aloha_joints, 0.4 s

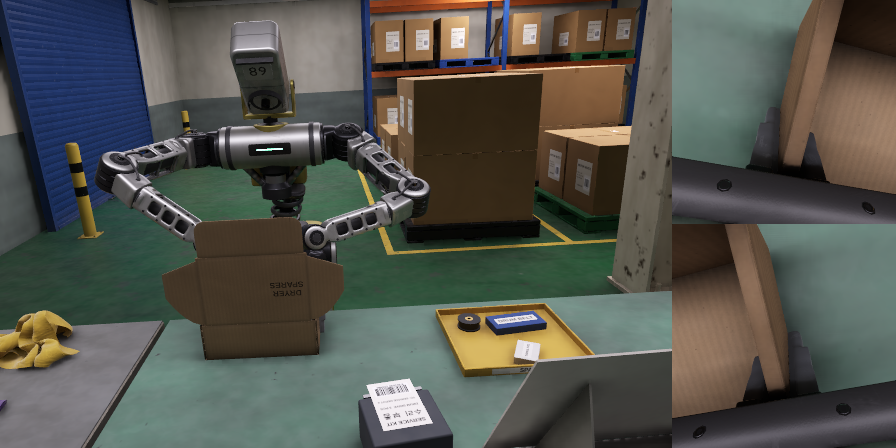R joints 91 27 -123 99 -115 54 85, 465 -118 23, 29 0 -96, 0 -100 0, 9. L joints 63 34 -86 99 -130 76 69, 468 122 23, 29 0 -96, 0 -100 0, 10. Torso joints 453. Base. Camera 1467 186 587, -95 -1 -30, 1 100 -5
[1.092, 0.596, -1.506, 1.729, -2.265, 1.326, 1.204, 0.09, 1.582, 0.475, -2.154, 1.736, -2.005, 0.945, 1.482, 0.09, 0.453, 0.000, 0.000, 0.000]

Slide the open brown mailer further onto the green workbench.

[1.115, 0.548, -1.495, 1.635, -2.242, 1.313, 1.156, 0.00, 1.605, 0.458, -2.170, 1.661, -1.942, 0.908, 1.409, 0.00, 0.446, 0.000, 0.000, 0.000]
